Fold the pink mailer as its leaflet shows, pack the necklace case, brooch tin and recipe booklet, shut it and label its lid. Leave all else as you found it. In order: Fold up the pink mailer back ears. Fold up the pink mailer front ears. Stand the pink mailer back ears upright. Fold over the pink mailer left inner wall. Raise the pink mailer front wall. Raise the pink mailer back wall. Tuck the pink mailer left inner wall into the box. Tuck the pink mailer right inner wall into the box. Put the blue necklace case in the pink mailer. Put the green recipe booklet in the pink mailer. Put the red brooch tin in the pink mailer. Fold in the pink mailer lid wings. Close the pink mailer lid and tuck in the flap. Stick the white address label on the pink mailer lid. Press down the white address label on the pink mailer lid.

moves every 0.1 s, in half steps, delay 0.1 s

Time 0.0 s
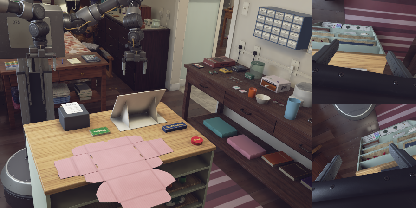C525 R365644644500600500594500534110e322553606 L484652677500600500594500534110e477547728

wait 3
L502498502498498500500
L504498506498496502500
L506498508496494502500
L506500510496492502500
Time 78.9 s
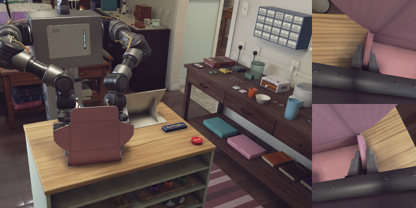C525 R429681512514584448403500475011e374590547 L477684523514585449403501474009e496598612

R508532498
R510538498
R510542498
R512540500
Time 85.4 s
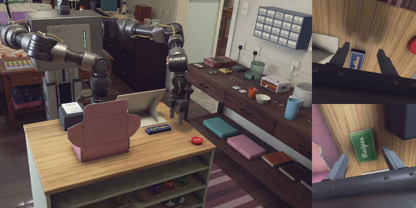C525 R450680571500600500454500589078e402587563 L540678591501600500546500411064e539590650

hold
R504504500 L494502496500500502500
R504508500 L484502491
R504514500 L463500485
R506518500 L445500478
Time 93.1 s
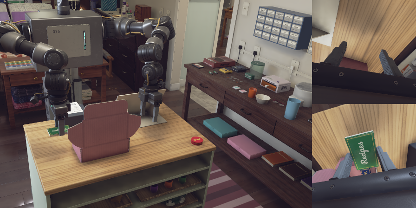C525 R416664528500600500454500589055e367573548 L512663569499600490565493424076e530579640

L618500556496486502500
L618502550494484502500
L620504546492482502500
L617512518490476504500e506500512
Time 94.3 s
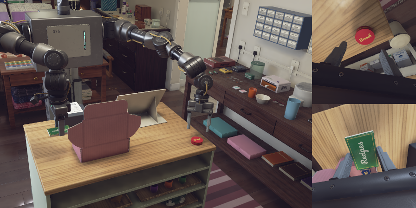C525 R416664528500600500454500589055e367574548 L563675561497595469595493469076e525601632

hold
L508508492
L506506492
hold
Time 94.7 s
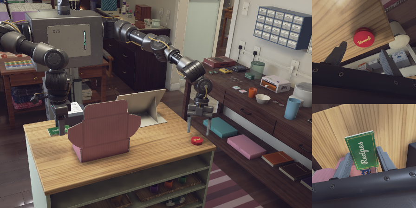C525 R416664528500600500454500589055e368573548 L563677561498595468595492470076e525602632

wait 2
R504500502
hold
R502500502
hold
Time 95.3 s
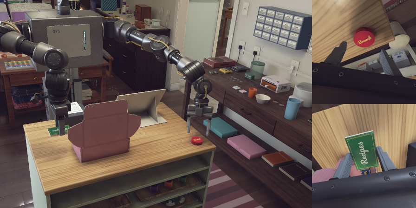C525 R416664528500600500454500589055e367573548 L563677561498595468595492470076e525602632

hold
hold
L506516494
L506528494
L506540494
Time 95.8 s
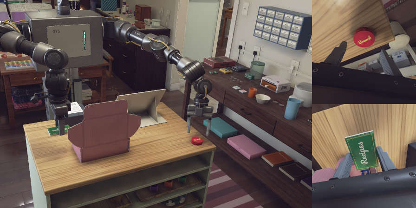C525 R416664529500600500454500589055e367573548 L563678561498595468595492470076e524604632

L508546494
L510542494
L508530494498500500467
L508516492
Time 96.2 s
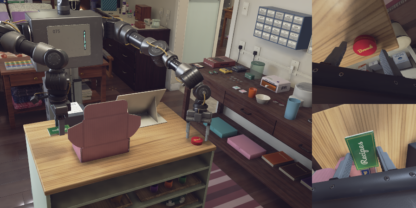C525 R416664529500600500454500589055e367573548 L563685561498595468595492470076e522609631

hold
hold
L510506494
hold
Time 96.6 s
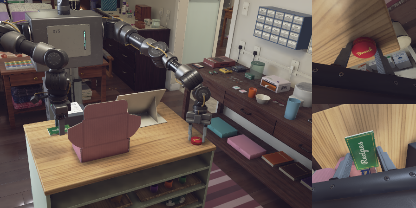C525 R416664529500600500454500589055e367573548 L563687561498594467595492470053e523610631

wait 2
L508504494
L508496492
L508484492
L508464494
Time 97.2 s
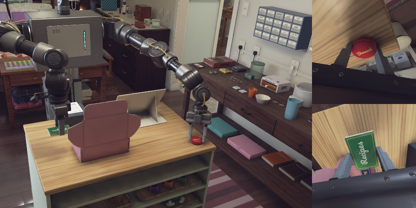C525 R416664529500600500454500589055e367573548 L563685561498594467595492470053e523608631

L508452496500500502500
L506456496
L506472496
L506488494
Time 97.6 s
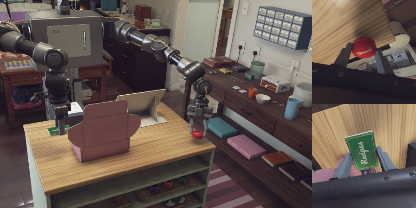C525 R416664529500600500454500589055e367573548 L563677561498594467595492470053e525602633

hold
hold
hold
L506494494500498500500
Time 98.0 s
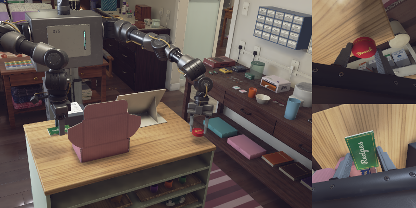C525 R416664529500600500454500589055e367573548 L563675561497595467595492470053e526600633

L500482492502496502500
L484464489502494502500
L462454487502490502500
L429460485502482504500
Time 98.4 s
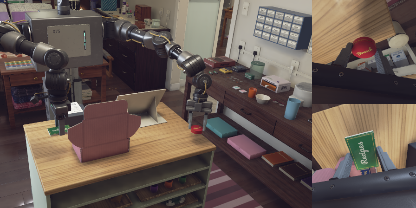C525 R416664529500600500454500589055e367573548 L560670560498595468596493473053e526597633

L401478482502476504500e515456517
L383492478500474504500e498472500
L379498476500474504500e479482477
L375500476500474504500e465486459
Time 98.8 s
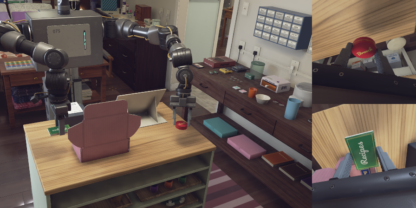C525 R416663529500600500454500589055e367573548 L539665556502595469599494490053e532590640

L373500479502474504500e448486442
L373500481502472504500e435490430
L375500480502472504500e423490423
L375502478500474504500e411490415
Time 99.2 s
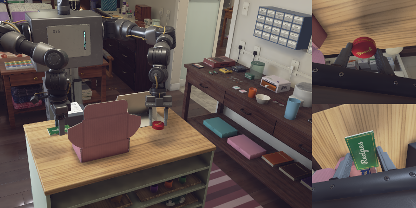C525 R416663529500600500454500589055e367573548 L513664551506595470599496510053e528590635

L377502478500474504500e399490412
L377500478502472504500e383476410
L377502478502472504500e369478409
L385506464500474504500e353490409
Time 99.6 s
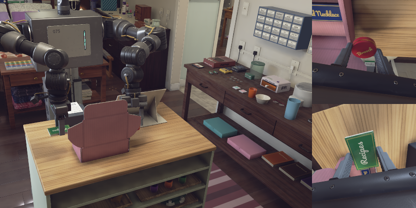C525 R416664529500600500454500589055e367573548 L484663546510596473595499531053e511588621

L398518454500478504500e343506416
L432542456500486502500e353520429
L467566467500492500500
L493580482
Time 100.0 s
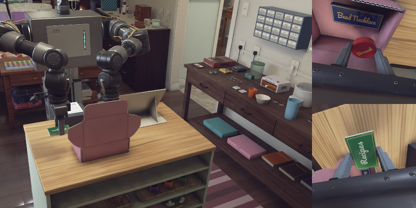C525 R416664528500600500454500589055e367573548 L469669538512596475591499541053e496590612

L506580492
L510562498
L508544500
L506530500
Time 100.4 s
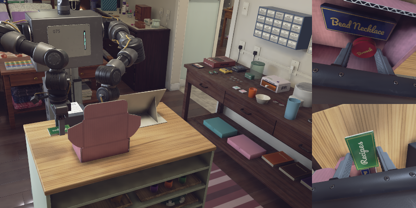C525 R416663529500600500454500589055e367573548 L469683535512596475591500542053e489600609

L504528500500500500510
L504520502500500500508
hold
L506512502
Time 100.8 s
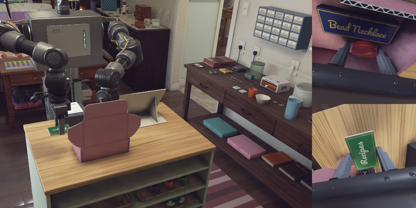C525 R416663529500600500454500589055e367573548 L469686535513596475591499542061e488602609

hold
hold
hold
hold
